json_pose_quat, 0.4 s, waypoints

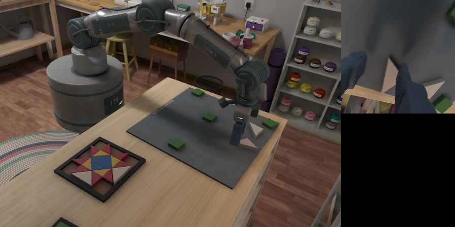R 762 -97 66, -2 20 -98, -6 98 21, 49. Base. Camera 874 -935 676, -34 75 -57, 89 45 6
{"arm": {"position": [0.762, -0.097, 0.066], "rotation": [0.007, 0.029, -0.994, -0.103], "gripper": 0.049}, "base": [0.000, 0.000, 0.000]}

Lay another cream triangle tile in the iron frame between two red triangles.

{"arm": {"position": [0.795, -0.066, 0.059], "rotation": [0.004, 0.037, -0.994, -0.104]}}
